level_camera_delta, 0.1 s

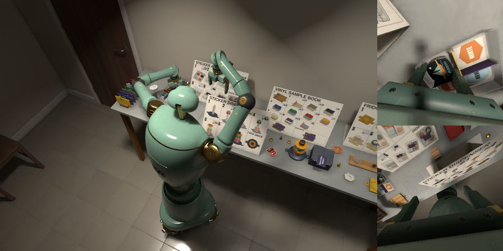R 101 1069 1134, 0 100 0, 72 0 -69, 110. L -203 1426 1497, -1 100 2, -97 -1 -23, 62. Base. Camera 1455, -6 78 62, 100 7 0

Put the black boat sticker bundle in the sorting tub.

R500500500 L500506499500500500490 B500500500
